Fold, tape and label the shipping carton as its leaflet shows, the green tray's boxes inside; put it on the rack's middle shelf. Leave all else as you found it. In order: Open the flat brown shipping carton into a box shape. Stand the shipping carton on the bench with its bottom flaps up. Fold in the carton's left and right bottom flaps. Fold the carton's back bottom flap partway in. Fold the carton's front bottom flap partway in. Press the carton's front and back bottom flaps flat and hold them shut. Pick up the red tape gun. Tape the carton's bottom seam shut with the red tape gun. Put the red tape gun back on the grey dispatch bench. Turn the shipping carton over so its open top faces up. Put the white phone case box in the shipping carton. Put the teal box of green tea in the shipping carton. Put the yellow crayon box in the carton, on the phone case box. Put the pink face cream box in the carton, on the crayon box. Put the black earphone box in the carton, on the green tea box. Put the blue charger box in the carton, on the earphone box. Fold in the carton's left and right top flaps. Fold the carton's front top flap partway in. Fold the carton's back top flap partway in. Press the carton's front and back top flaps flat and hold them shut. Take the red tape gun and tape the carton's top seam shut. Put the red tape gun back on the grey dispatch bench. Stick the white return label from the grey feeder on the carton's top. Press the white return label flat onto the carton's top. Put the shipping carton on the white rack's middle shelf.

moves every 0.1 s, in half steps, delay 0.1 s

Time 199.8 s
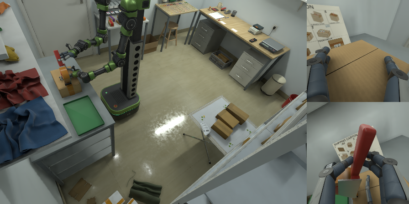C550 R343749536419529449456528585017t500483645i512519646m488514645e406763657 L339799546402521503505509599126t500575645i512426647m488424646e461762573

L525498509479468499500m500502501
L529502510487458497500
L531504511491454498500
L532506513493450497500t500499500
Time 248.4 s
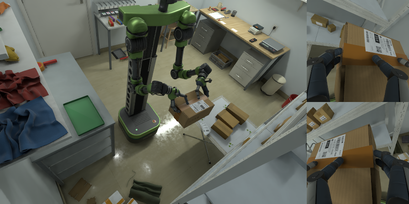C550 R590726425568556453429536439073t500456645i512543646m488548646e507762492 L631726452515555418416464460072t500544646i512457647m488452646e601762555

hold
hold
hold
hold
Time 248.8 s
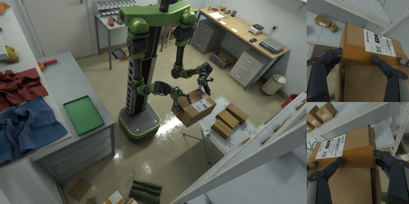C550 R594726426570556455431536437073t500456646i512543647m488548646e510762492 L634726454517555419417464458072t500544646i512457647m488452646e602762556

hold
Lt500499499i500523496
hold
hold
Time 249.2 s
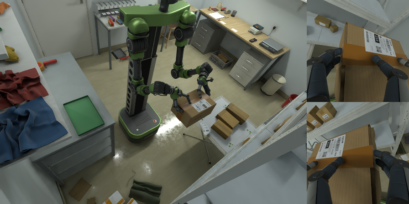C550 R593726426570556455431536437073t500456646i512543647m488548646e510762492 L634726454517556419417464458072t500544646i512457647m488452646e602762556

Rt500501499
hold
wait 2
R506496509502498498500 L491496496498502502500
R511488512503496495500t500502500 L484488491497502503500
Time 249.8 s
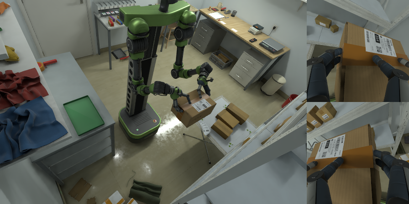C550 R593726426569556455431536438073t500456645i512543647m488548646e510762492 L634726454517556419417464458072t500544645i512457646m488453646e602762556

R518458506 L486458483497504505500t500498501i500522497
R525422501503494493500 L488422474
R529392493 L495394466t500497501
R532378489i500478497 L498380462497504503500i500520498
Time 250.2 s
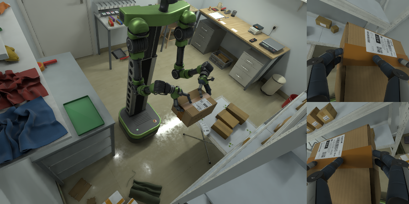C550 R593722425569556455430536438072t500455645i512541647m488546646e512761488 L635722453517556419417464458072t500545646i512458646m488454646e605761552

R534374488t500503501 L498376462t500497500
R533378491 L495380466
R527406500 L490408474t500497500
R520442508i500479497 Lt500497500i500520498
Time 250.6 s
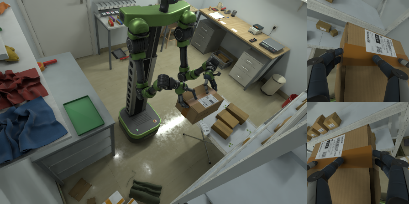C550 R596704420570556455431536438071t500456646i512542647m488546646e522753472 L638704448517556419417464458072t500544646i512458646m488453646e616753537

hold
L478488493
Ri500480497 Li500520498
hold
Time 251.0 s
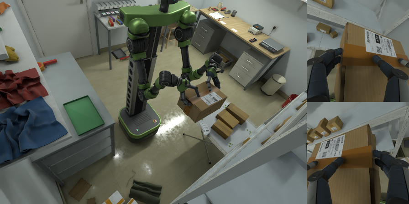C550 R597697419570555455431536438071t500456646i512542647m488546646e525750467 L638698447517556419417464458072t500544646i512458647m488453646e620750532

hold
Li500519498
Rt500502500i500481497 B505500500
Rt500502499 B513500501
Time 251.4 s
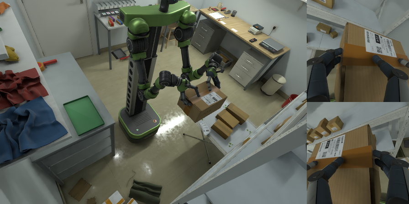C550 R597697419570555455431536437071t500456646i512542647m488546646e525750466 L638697447517556419417464457072t500544646i512458647m488453646e620750532

B524500501
B533500501
Ri500482497 B541501502
B546501503
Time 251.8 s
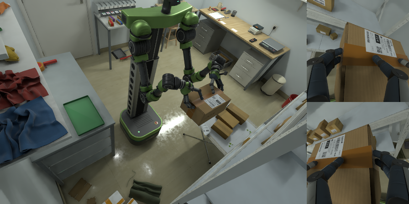C550 R603697411570555455431536437071t500456645i512542647m488546646e530749459 L644697439518555419417464457072t500544646i512458647m488453646e625750525

B551501503
Li500518498 B553500502
B553500502
Ri500482498 Lt500497499 B551500502
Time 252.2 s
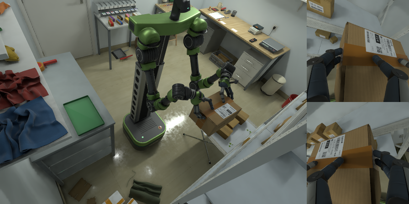C550 R617698393570556456431536437071t500456645i512542646m488546646e543749443 L658698422518556419417464457072t500544646i512458647m488453646e637750509

Rt500502501i500483498 B548501502
B543501502
Lt500497500 B536501502
Rt500501500 B528500502
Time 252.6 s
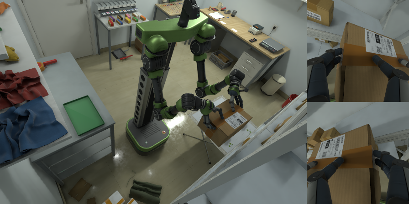C550 R629698378571556456432536436071t500456646i512542646m488546646e555749426 L670698407519556419418464456071t500544645i512458646m488453646e649750493

B518500501
B508500500
Ri500484498 Lt500497501i500517499
hold
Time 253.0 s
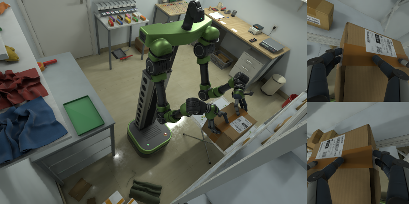C550 R633698373571556456432536436071t500456646i512542646m488546646e560750420 L674698402519556419418464456071t500544645i512458646m488453646e654750486

hold
hold
Ri500484499
Li500517498
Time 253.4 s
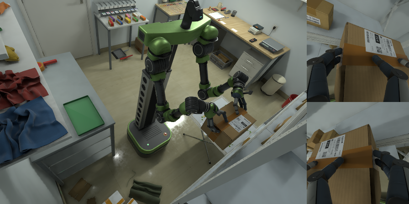C550 R633697374571555456432536436071t500456646i512542646m488546646e560750420 L673697403519555419418464456071t500544646i512457647m488453646e653750487

hold
Ri500484499 Lt500498500
hold
Rt500500501i500485499
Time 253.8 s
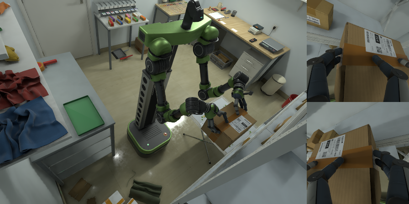C550 R633697373571555456432536436071t500456645i512543647m488547646e560750420 L673697402519555419418464456071t500544646i512457647m488453646e654750486

Rt500500501
Rt500499500
Rt500500499
hold
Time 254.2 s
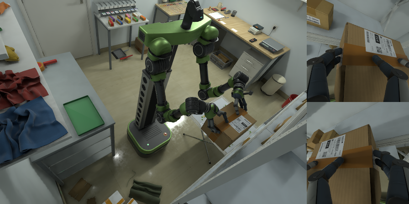C550 R633697373571555456432536436072t500456646i512543647m488547646e560750420 L673697402519556419418464456071t500544646i512457647m488453646e654750486

hold
R529494481 L494496456
R545494443 L510496418t500499500
R558496409 L525498384
R564498393 L530500368
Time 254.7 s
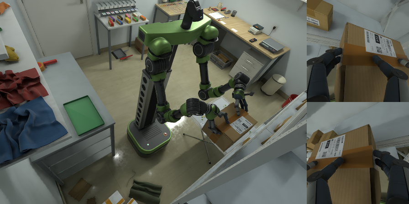C550 R634697370571556456432536436072t500456645i512543647m488547646e561748418 L675697399519556419418464456071t500544646i512457647m488453646e654748484

R566498391 L531500366i500516498
R564496393t500500501 L530498368
R565494397 L529496373t500499499
R563494398i500486499 L529496373
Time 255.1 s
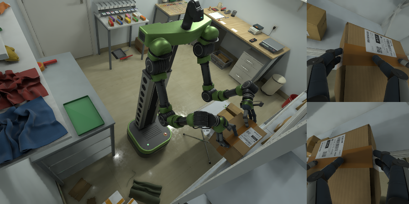C550 R642698350571556457432536436072t500456645i512542647m488546646e564741409 L683698379519556419418464456071t500544646i512458647m488453647e657742476

R565496395 L528498371
R567500395 L530500368i500515498
R566502393 L530502368
R566502393 L528502369
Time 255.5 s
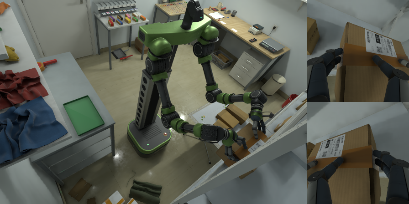C550 R650698332571556457432537436072t500456646i512542647m488546646e567732400 L691698361519556419418464456071t500544645i512458646m488454646e661732467

R567504395 L528504371t500498501
R563508404 L524510378i500514499
R551522435i500487499 L512524409i500513499
R537536471t500501499 L498538445
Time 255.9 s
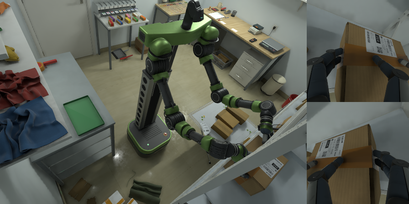C550 R657700312571556457433537436072t500455646i512542647m488546646e571719391 L699700341518556419418464456071t500544645i512459646m488454646e664720458

R525536501 L486538474
R518526516 L479528490i500512499
R517516521i500488499 L476518495
R517512521t500502500 L476514495i500511499
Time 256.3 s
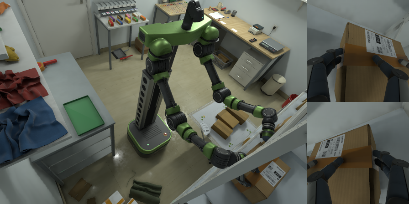C550 R660706306571555457432537436071t500455645i512542647m488546646e571717390 L701706335519556419418464456070t500544646i512459646m488455646e665717456

Ri500489499 L478510493
R518502518 Li500510499
hold
Ri500490499 Li500510500
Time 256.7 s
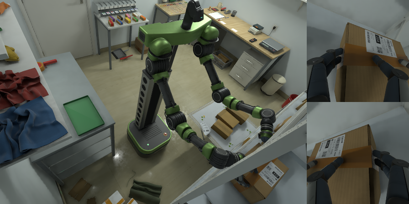C550 R660708306571555456432537436071t500456645i512542647m488545646e571718390 L701708335519555419418464456070t500544646i512459646m488455646e664718457

Li500509500
hold
Lt500497500
R519500520i500491499 L478500493
R519504520t500502501 L478504493i500508500
hold
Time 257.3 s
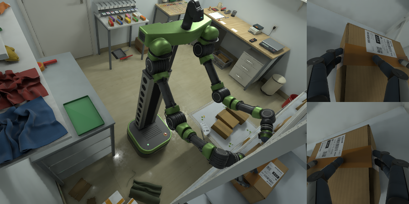C550 R660708306571555456432536436071t500456645i512542647m488545646e571718390 L701708335519555419418464456071t500544646i512458647m488455646e664719457

R517502521i500491499 L476502495i500508499
Ri500492499
Rt500502500 Li500508499
Li500507499
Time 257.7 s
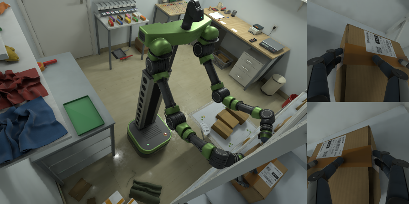C550 R660709306571555456432537436071t500456646i512542647m488545646e571718391 L701709335519555419418464456071t500544646i512458647m488454646e664719457

hold
Ri500493499 L478498493
R517502519 L478502493
R517506519t500502499 L476506493
L476506493i500506500
Ri500494500 L476506493
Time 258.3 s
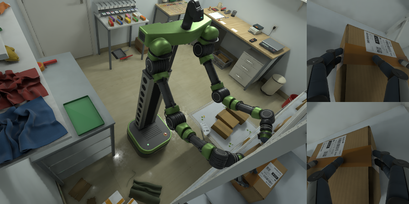C550 R660709306571555456432537436071t500455645i512542646m488545646e571718391 L701709335519555419418463456071t500544646i512458647m488454646e664719457

R518504518t500503500
hold
Li500505499
Ri500495500
hold
R518508518 L478510493
R518514518t500504500i500495500 L476514493i500504500
hold
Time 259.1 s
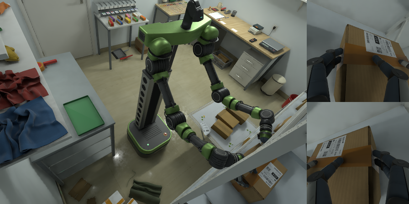C550 R660710306571555456432537436071t500455645i512542646m488545646e571718391 L701709335519555418418463456071t500544646i512458646m488454646e664719457

Ri500496500 L476514493
hold
hold
R511510514t500495501i500506501m500465495 L483510496t500507500i500493500m500535494
R507506511t500486501i500515501m500473499 L488506501t500515499i500484500m500528498
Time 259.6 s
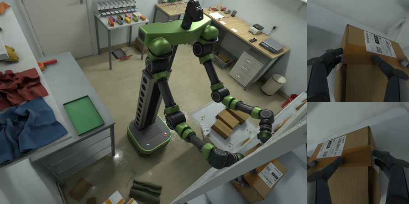C550 R660710306571554456432537436071t500455645i512542647m488545646e570718391 L701710335519554418418463456071t500545646i512458646m488455646e664719457

R501502506t500483500i500518500m500475499 L495502505t500518499i500482500m500526499
R496496501t500485499i500511499m500478500 L502496508t500515499i500489500m500523500
R491492498t500495499m500481500 L507492511t500504500m500520500
R488488494t500501500m500485501 L509488512t500498501m500516500
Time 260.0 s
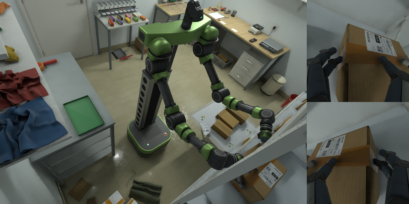C550 R659710306572555457433537435095t500438645i512558647m488542647e570718390 L702710336518555418417464457096t500563645i512442647m488458648e665719458

R486484493m500490501 L512486516i500501500m500511500
R484482493m500495501 L512482518m500506500
R485484497m500501500 L510486516t500499500m500501500
Rt500501500m500507500 L507490511m500494500
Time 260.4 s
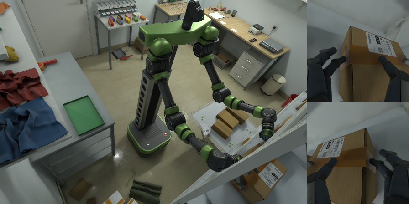C550 R657708304573555458434538435090t500440646i512558647m488535649e569717389 L704708338517555418417463458089t500560646i512442647m488465648e666719458

Rm500517499 Lm500482499
Rm500519498 Lm500480499
Rm500515498 Lm500484498
Rm500509498
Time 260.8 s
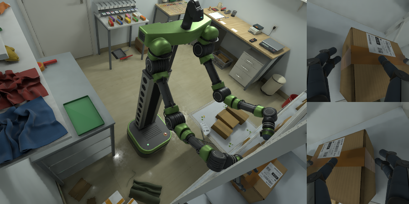C550 R656707304573555458434538435097t500441646i512558647m488552648e569716388 L704707338517555418417462458097t500559646i512442647m488448648e667719458

L499498504m500496499
hold
R497498507 L497498507
hold
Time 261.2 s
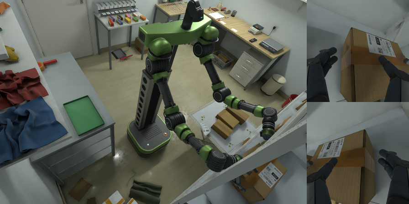C550 R656707304573555458434538435100t500441646i512558647m488558647e569716388 L704707338517555418417462458100t500559646i512442647m488442647e667719458

hold
L499498504
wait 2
R475488536 L476488538
R450478571 L450480571
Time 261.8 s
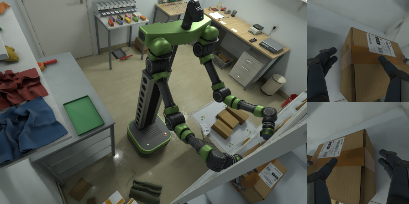C550 R656707304573555458434538435100t500441646i512558647m488558647e569717388 L704707339517555418417462458100t500559646i512442647m488442647e667719459

R428474600 L428476600
R419474614 L419474613
R418478619 L416478617
R418484617 L418484617
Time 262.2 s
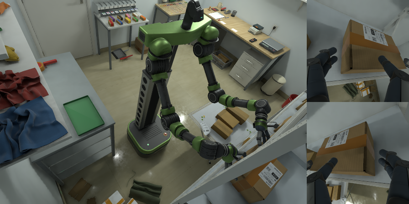C550 R646704318573554458434538435100t500441646i512558647m488558647e564727394 L694704353517554418417462458100t500559646i512442647m488442647e662729465

R419488616 L417490615
R419490614 L417492615
R419490616 L417492615
R418492617 L416492617
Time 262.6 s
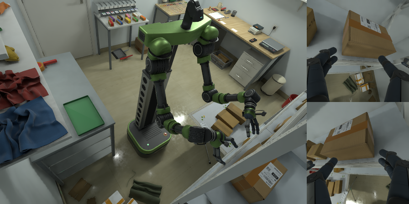C550 R633702336573554458434538435100t500441646i512558647m488558647e558739403 L682702370517554418417462458100t500559646i512442647m488442647e656740473

R418492619 L416492617
R421494612 L421494612
R443496583 L443496583
R466498551 L466498549
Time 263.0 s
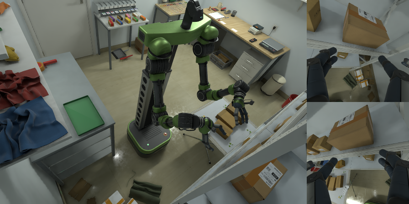C550 R621701353573554458434538435100t500441646i512558647m488558647e552747411 L669701388517554418417462458100t500559646i512442647m488442647e650748482

hold
hold
R500500502
hold
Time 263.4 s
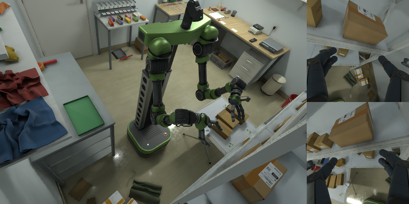C550 R618701357573554458434538435100t500441646i512558647m488558647e550749414 L667701392517555418417462458100t500559646i512442647m488442647e648750484

hold
hold
hold
hold
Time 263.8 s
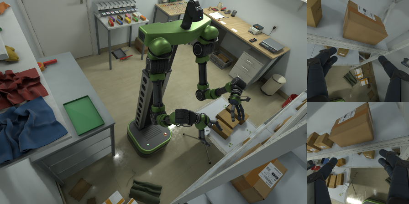C550 R618701357573554458434538435100t500441646i512558647m488558647e550749414 L666701392517555418417462458100t500559646i512442647m488442647e648750484

hold
hold
hold
hold
